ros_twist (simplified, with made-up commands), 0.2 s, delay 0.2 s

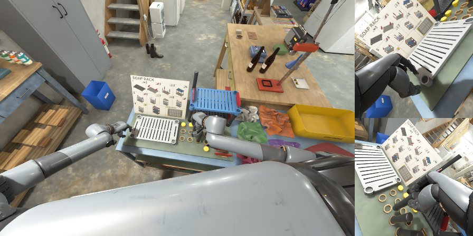R 425 -174 218, 1 1 -100, 98 18 1, 15, tips 16 31 123, 25 63 124, 6 63 125, -13 40 61. L 505 268 107, 0 0 -100, -78 62 0, 19, tips 16 -22 123, 26 -71 125, 6 -44 75, -13 -40 66. Base. Head -10 59. Camera 117 -11 856, 51 -9 -86, -17 -99 0

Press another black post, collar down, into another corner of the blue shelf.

right_twist: {linear: {x: 0.091, y: -0.152, z: 0.167}, angular: {x: -0.03, y: 0.01, z: -0.28}}
right_gripper: {position: 0.001}
right_thumb: {thumb_x: 0.000, thumb_y: 0.000, thumb_z: 0.000}
right_index: {index_x: 0.000, index_y: 0.000, index_z: 0.000}
right_middle: {middle_x: 0.000, middle_y: 0.000, middle_z: 0.000}
right_ring: {ring_x: 0.000, ring_y: 0.005, ring_z: -0.010}
left_twist: {linear: {x: 0.000, y: 0.000, z: 0.000}, angular: {x: 0.00, y: 0.00, z: 0.00}}
left_gripper: {position: 0.019}
left_thumb: {thumb_x: 0.000, thumb_y: 0.000, thumb_z: 0.000}
left_index: {index_x: 0.000, index_y: 0.000, index_z: 0.000}
left_middle: {middle_x: 0.000, middle_y: 0.000, middle_z: 0.000}
left_ring: {ring_x: 0.000, ring_y: 0.000, ring_z: 0.000}
cmd_vel: {linear: {x: 0.000, y: 0.000}, angular: {z: 0.00}}
head: {pan: 0.00, tilt: 0.00}
